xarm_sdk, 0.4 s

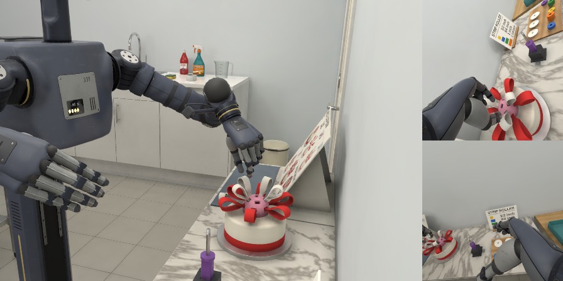R 480 -343 320, 7 76 -64, 100 -9 0, 96, tips 15 -12 123, 21 106 124, 4 106 125, -13 107 122, -28 104 102. L 561 125 192, 16 15 -98, -84 54 -5, 13, tips 15 -27 124, 15 -66 125, 7 -44 74, -10 -40 66, -21 -39 60. Base. Camera 928 -715 545, -47 84 -29, 87 49 2
right.set_servo_cartesian([480.2, -342.6, 320.2, -180.0, -50.1, 84.7])
right.set_gripper_position(850)
right.move_thumb(15.0, -12.1, 123.0)
right.move_index(21.1, 105.7, 124.2)
right.move_middle(4.0, 106.4, 125.3)
right.move_ring(-12.5, 106.7, 121.6)
right.move_little(-28.1, 104.4, 102.2)
left.set_servo_cartesian([560.7, 124.9, 191.9, -176.9, 12.1, -122.2])
left.set_gripper_position(112)
left.move_thumb(15.4, -27.3, 124.5)
left.move_index(15.2, -66.0, 125.1)
left.move_middle(6.6, -43.9, 74.0)
left.move_ring(-9.6, -39.8, 65.8)
left.move_little(-21.5, -39.3, 59.7)
base.move(0.0, 0.0, 0.0)

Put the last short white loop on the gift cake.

right.set_servo_cartesian([480.0, -342.0, 320.5, -180.0, -50.1, 84.7])
right.move_thumb(14.9, -12.0, 123.1)
right.move_index(21.1, 105.6, 124.3)
right.move_middle(3.9, 106.3, 125.3)
right.move_ring(-12.6, 106.7, 121.6)
left.set_servo_cartesian([521.5, 197.4, 188.0, -178.0, 22.5, -108.9])
left.move_thumb(15.4, -27.6, 124.5)
left.move_index(15.0, -65.7, 125.0)
left.move_middle(6.6, -44.0, 74.2)
left.move_ring(-9.7, -40.5, 65.3)
left.move_little(-21.3, -39.3, 59.8)
base.move(0.0, 0.1, 0.0)
